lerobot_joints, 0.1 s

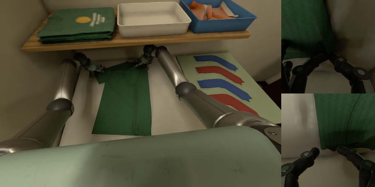R joints 48 6 -23 59 -43 -71 -28, 772 -123 822, 46 0 -89, 1 100 0, 32, tips 0 -26 145, 23 100 131, 0 24 147, -23 101 131. L joints 44 17 -7 55 -45 -64 -47, 771 315 787, 44 0 -90, 1 100 0, 0, tips 0 11 146, 23 -77 145, 0 -6 148, -23 -77 145. Torso joints 702. Base. Head -6 59. Camera 124 -7 1413, 51 -6 -86, -11 -99 0
{"right_j1.pos": 47.7, "right_j2.pos": 5.7, "right_j3.pos": -23.0, "right_j4.pos": 59.2, "right_j5.pos": -42.8, "right_j6.pos": -71.2, "right_j7.pos": -28.4, "right_grip.pos": 25, "right_thumb_x.pos": 0.0, "right_thumb_y.pos": -25.6, "right_thumb_z.pos": 144.7, "right_index_x.pos": 23.0, "right_index_y.pos": 100.4, "right_index_z.pos": 131.2, "right_middle_x.pos": 0.0, "right_middle_y.pos": 23.8, "right_middle_z.pos": 146.6, "right_ring_x.pos": -23.0, "right_ring_y.pos": 100.6, "right_ring_z.pos": 131.1, "left_j1.pos": 43.6, "left_j2.pos": 16.9, "left_j3.pos": -6.6, "left_j4.pos": 54.9, "left_j5.pos": -45.1, "left_j6.pos": -64.0, "left_j7.pos": -47.1, "left_grip.pos": 0, "left_thumb_x.pos": 0.0, "left_thumb_y.pos": 10.7, "left_thumb_z.pos": 145.9, "left_index_x.pos": 23.0, "left_index_y.pos": -77.3, "left_index_z.pos": 145.1, "left_middle_x.pos": 0.0, "left_middle_y.pos": -6.4, "left_middle_z.pos": 147.6, "left_ring_x.pos": -23.0, "left_ring_y.pos": -77.3, "left_ring_z.pos": 145.1, "t1.pos": 702.3, "forward.pos": 0.0, "left.pos": 0.0, "turn_left.pos": 0.0, "pan.pos": -6.3, "tilt.pos": 58.8}

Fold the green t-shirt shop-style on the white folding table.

{"right_j1.pos": 43.9, "right_j2.pos": 5.6, "right_j3.pos": -20.7, "right_j4.pos": 66.4, "right_j5.pos": -46.2, "right_j6.pos": -75.5, "right_j7.pos": -26.0, "right_grip.pos": 25, "right_thumb_x.pos": 0.0, "right_thumb_y.pos": -25.1, "right_thumb_z.pos": 144.9, "right_index_x.pos": 23.0, "right_index_y.pos": 102.4, "right_index_z.pos": 129.6, "right_middle_x.pos": 0.0, "right_middle_y.pos": 23.6, "right_middle_z.pos": 146.5, "right_ring_x.pos": -23.0, "right_ring_y.pos": 103.2, "right_ring_z.pos": 128.4, "left_j1.pos": 43.4, "left_j2.pos": 16.9, "left_j3.pos": -7.0, "left_j4.pos": 55.1, "left_j5.pos": -44.5, "left_j6.pos": -63.4, "left_j7.pos": -47.2, "left_grip.pos": 0, "left_thumb_x.pos": 0.0, "left_thumb_y.pos": -8.4, "left_thumb_z.pos": 136.8, "left_index_x.pos": 23.0, "left_index_y.pos": -77.3, "left_index_z.pos": 145.6, "left_middle_x.pos": 0.0, "left_middle_y.pos": 20.9, "left_middle_z.pos": 133.1, "left_ring_x.pos": -23.0, "left_ring_y.pos": -77.5, "left_ring_z.pos": 145.9, "t1.pos": 702.3, "forward.pos": 0.0, "left.pos": 0.0, "turn_left.pos": 0.0, "pan.pos": -6.3, "tilt.pos": 58.8}
